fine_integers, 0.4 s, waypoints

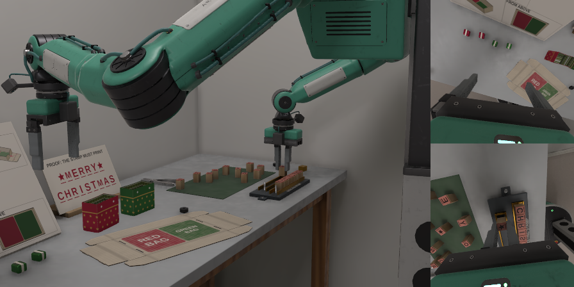R 331 -506 56, 0 0 -100, -99 17 0, 20. L 594 303 234, 0 0 -100, 0 -100 0, 110. Base. Camera -117 1284 486, 35 -92 -19, -94 -35 -1
33059,-50629,5594,-20234,24018,-42,1964,59356,30254,23390,-31411,2,31,11000,0,0,0

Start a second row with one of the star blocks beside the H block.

33069,-51016,5409,-20193,24047,-40,0,59353,30254,23391,-31417,0,19,11000,0,32,12
